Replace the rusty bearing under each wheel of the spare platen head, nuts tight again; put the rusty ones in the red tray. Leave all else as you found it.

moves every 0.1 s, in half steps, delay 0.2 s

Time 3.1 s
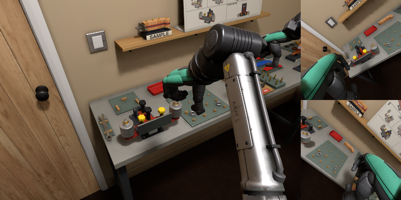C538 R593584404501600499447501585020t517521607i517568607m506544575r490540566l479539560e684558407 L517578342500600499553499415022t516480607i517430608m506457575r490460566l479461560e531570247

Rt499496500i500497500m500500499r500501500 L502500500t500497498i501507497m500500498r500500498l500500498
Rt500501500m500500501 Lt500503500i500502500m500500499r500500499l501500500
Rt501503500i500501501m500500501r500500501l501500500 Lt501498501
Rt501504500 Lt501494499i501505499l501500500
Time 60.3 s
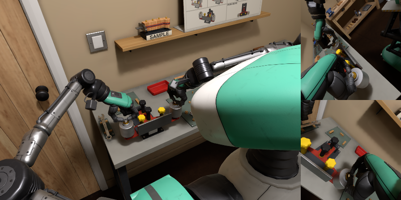C538 R519623400501600500432501573002t518534605i518559607m507543571r490540563l479539556e622567387 L468623375499600499410499457002t517465606i518440608m506457573r490460565l479461559e427582285

R498500500500406500500m500500497l500500498 L499500496500398498500t502495498i501505497m500500497l500499498
R498500500500408502500m500500497r500501497l500501498 L501500496502400500500t502494498i501506497m500500497r499499498l500499498
R498500500500410502500 L501502496500400500500t502493497
R498500498500408500500i501488493m500500497r500501498l500501498e461522521 L503502496500400500500i501507497m500499498r500499498l500499498
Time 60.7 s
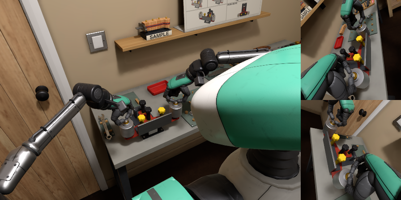C538 R518623400501600500402501521001t518535606i520558608m507543567r490540560l479540554e625572387 L468623375500600499457499410001t517465605i519441607m506456569r491460562l479461556e426579276

R498500498502406500500 L502502498500396500500t502492497r500499498e512462544
R498500500502402500500 L502500498500394500500i501508496m500500498
R498500500500402500500m500502499r499501499l500501499 L504500499498392502500t503491496r500499499
R498500498500402498500 L504502501498392502500t503490495i502509495m500500499r500499499l500500499e537460598
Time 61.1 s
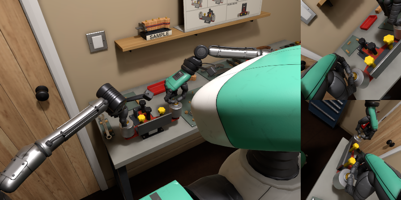C538 R518623400500600500411500455002t518534606i518558608m507543564r490541557l478541552e618578391 L468623374501600500529500404001t517465605i518441607m506456567r490459559l478459554e427574279

R498500498500422498500t500506497i501494497m500501500 L502502500498414502500t501495498i501505498r500500499
R498500500500460500500t500501500i500500501m500498501r501499501l500499501 L502500502500456502500t500499500i500500501m500500501r500501500l500500501
R498500500502488500500t500499500i500501500 L502502502498486502500t500501500i499499500l500500501
Rt500498500i500502500m500499500 Lt501502500i500498500r500500501
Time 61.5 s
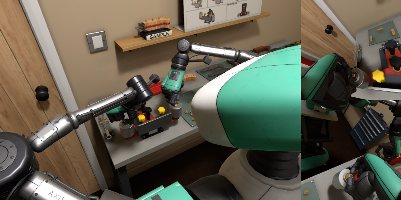C538 R518622400500600499461499408003t518534606i518557608m507545563r490542556l478542551e600581395 L468622374500600501587500451001t516465606i518442608m506456565r490458558l478459553e434566297

Rt500497500i500503499 L500502500t501503500i500497500
Rt500497500i500503499 Lt500503500i499497500
R500500500t499496500i499505500m500500504r500499502l501499502 Lt500503500i499496500m500500502r500500502l501500501
Rt499498500m500500506r499501505l501498503 Lt500503501m500500505l501502503
